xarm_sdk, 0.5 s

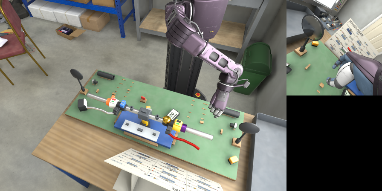R 539 -60 989, -3 -5 -100, 86 -50 0, 17, tips 13 19 104, 13 60 105, 5 37 62, -9 34 55, -18 33 48. Base. Camera 936 -408 1725, -59 4 -80, 13 99 -5
arm.set_servo_cartesian([539.1, -59.8, 989.2, 179.8, 3.4, 59.8])
arm.set_gripper_position(180)
arm.move_thumb(13.2, 18.7, 103.9)
arm.move_index(13.0, 60.2, 105.0)
arm.move_middle(4.9, 36.5, 61.9)
arm.move_ring(-8.5, 34.1, 55.2)
arm.move_little(-17.9, 33.1, 47.6)
base.move(0.0, 0.0, 0.0)

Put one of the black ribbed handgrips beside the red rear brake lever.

arm.set_servo_cartesian([491.7, 42.9, 943.0, 179.9, 0.3, 59.7])
arm.set_gripper_position(177)
arm.move_thumb(13.8, 19.0, 103.9)
arm.move_index(13.0, 60.1, 105.0)
arm.move_middle(4.8, 36.7, 62.2)
arm.move_ring(-8.6, 34.2, 55.6)
arm.move_little(-18.2, 33.0, 49.4)
base.move(-0.1, -0.2, 0.0)
